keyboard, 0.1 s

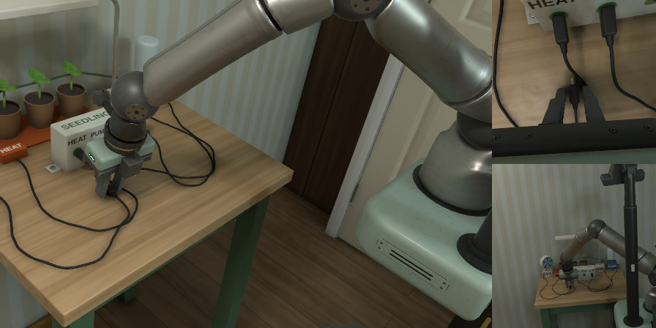R -144 594 740, -19 97 18, 69 0 73, 25. Camera 1390, 10 56 82, 98 -18 0

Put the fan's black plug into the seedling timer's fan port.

-
